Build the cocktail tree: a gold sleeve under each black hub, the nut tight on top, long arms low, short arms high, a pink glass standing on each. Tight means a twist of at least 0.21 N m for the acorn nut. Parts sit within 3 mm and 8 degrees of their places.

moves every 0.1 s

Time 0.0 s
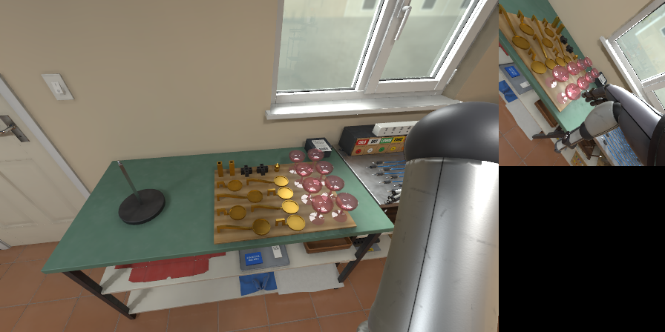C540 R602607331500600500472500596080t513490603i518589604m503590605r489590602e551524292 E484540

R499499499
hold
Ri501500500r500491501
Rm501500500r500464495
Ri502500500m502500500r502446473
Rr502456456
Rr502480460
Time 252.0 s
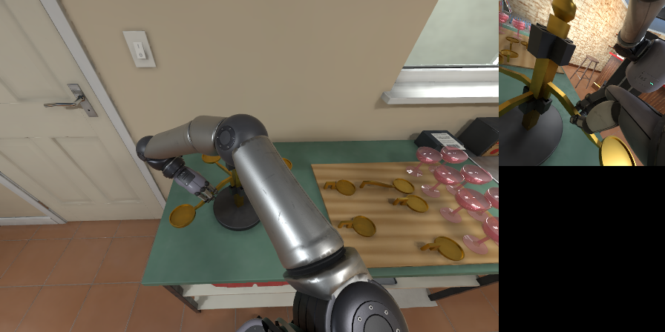C546 R470613337541590514567481428002t512530604i520545605m503544605r489542602e494548316 E463546

hold
Rt500528487i495488495r502494497
Ri494491496
Ri495490495
R499499498501502500500t501527487i498485493r501493496
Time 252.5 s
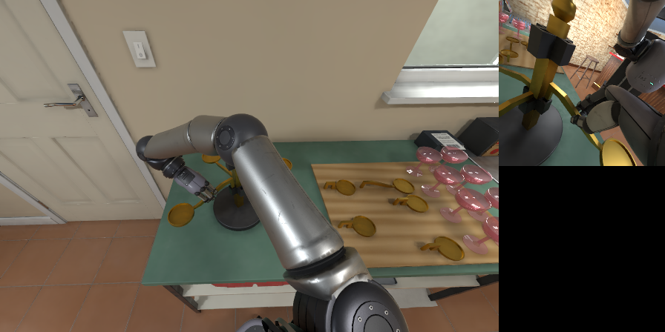C546 R470613337540590514567481428002t511531604i517547606m502545605r490542602e494548315 E463546

R499500498502504501500i499482492m502493497
R500502498502504501500
R500503499i499482491r502495498
R499502499t501527487i497484492m500495498
R497501499
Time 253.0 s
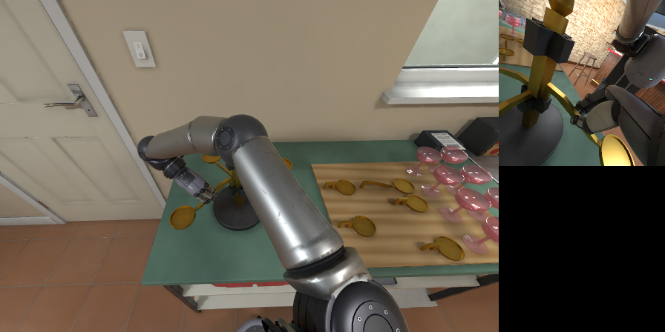C546 R470614336540590514564483425002t511530604i517545605m504545605r490543602e494549316 E463546

R496500499t502527487i498485493m499496498r501493496
hold
R499499498501500502500i501484492m500494497
R501499498502500504500
R503498498502500506500
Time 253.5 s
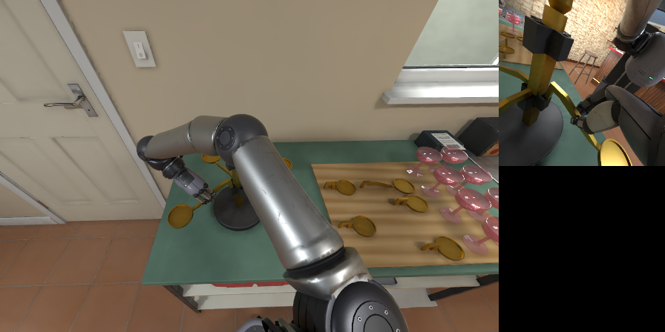C546 R469614336538591516565486425002t510530604i515546605m503544605r489542602e494548316 E463546

R504498499502500506500
hold
hold
R500499498500500501500t504527488r501496498
hold
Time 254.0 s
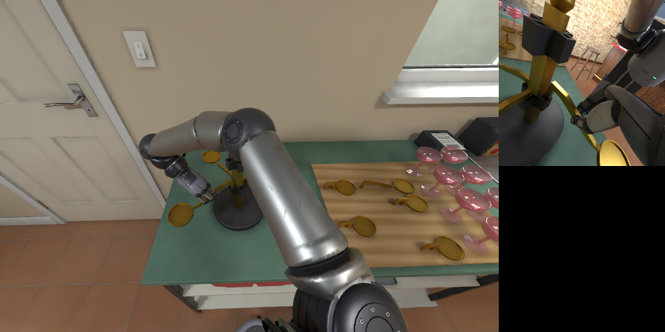C546 R470614336534593517565490425002t511530604i515546605m503544605r489542602e497546316 E463546

hold
R500497499
R500494499499499500500
R500494500494497498500
R501496500490495496500
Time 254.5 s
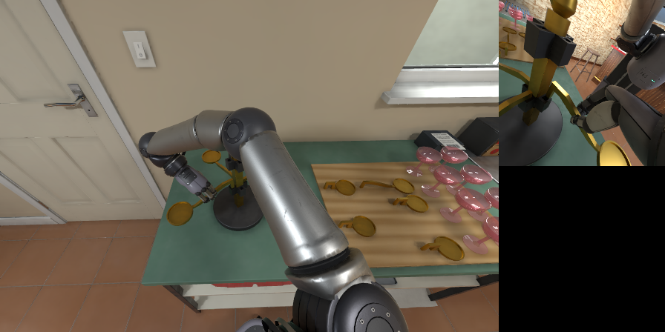C546 R470613337534593514567486427002t511530604i515546605m503544605r489542602e497546316 E463546

R501498500490495496500
hold
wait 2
R500499499
hold
hold
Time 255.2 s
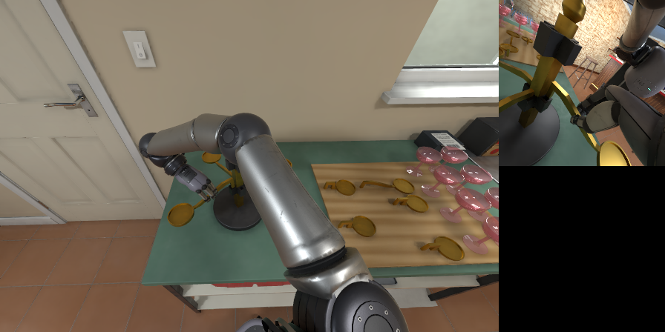C546 R470613337537593509569479430002t511530604i515546605m503544605r489542601e495548316 E463546

R500500499500498498500
R500501499500496497500
R500502499
R499502499
R499502499
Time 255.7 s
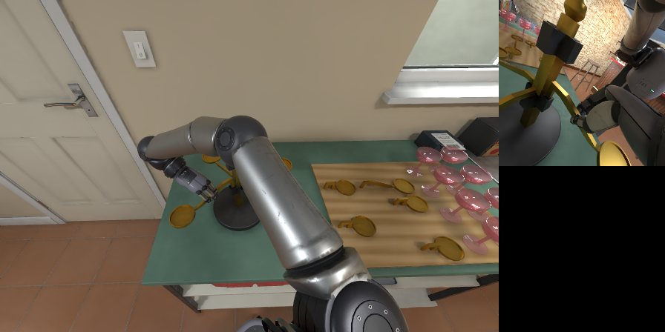C546 R470614337539592510571477433002t511530604i515546605m503544605r489541601e494549316 E463546

R498501499
R497500499
R497500499t503526487i501482492m501493496r501497498
R498499499500500502500
R501499499501500504500
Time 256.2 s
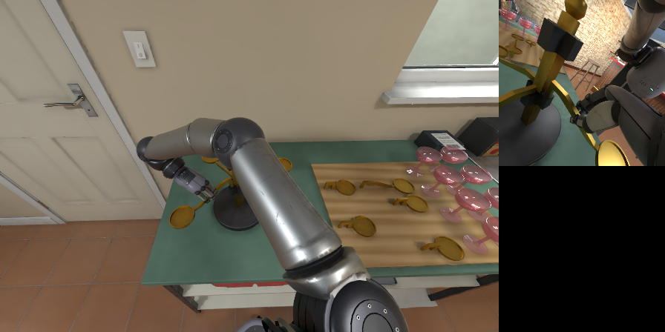C546 R470614337538592510571478433002t512530604i518546606m504544605r489541601e493550316 E463546

R503498499502500506500i498484493m500494497
R503498498502500506500
R502498499502500505500i496486494
R501499498t501528487i493493497
R500499498500500501500
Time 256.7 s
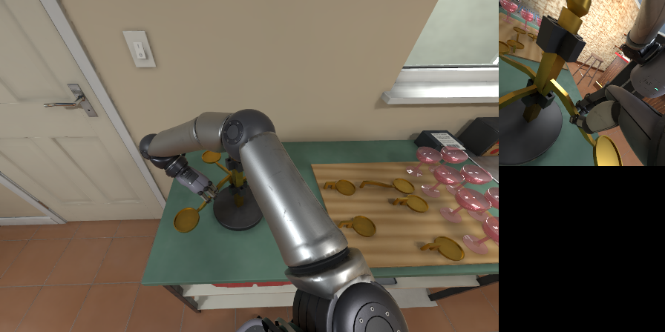C546 R470614337532594513572485432002t513531604i518547606m504545606r489542601e497547316 E463546

Rt502527487i497486493
R500499499t501524488i499481491m500492495
Rt501523489i500479491m500491495r501498499
Ri502479490m500491495r500499500
hold
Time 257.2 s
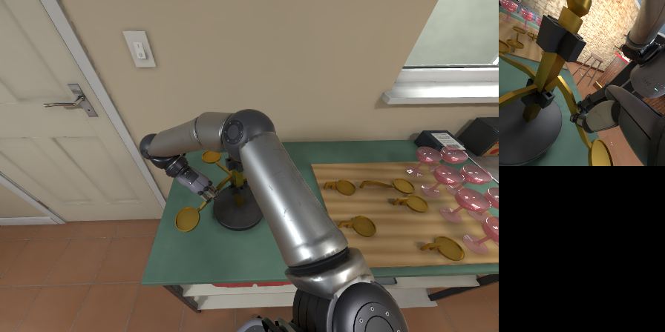C546 R470614337532594512572484432002t513532604i518547606m504546606r489541601e497547317 E463546

Ri499482491
hold
Rt501525488i498484493
R497499494500501500500
R492500484500504500500
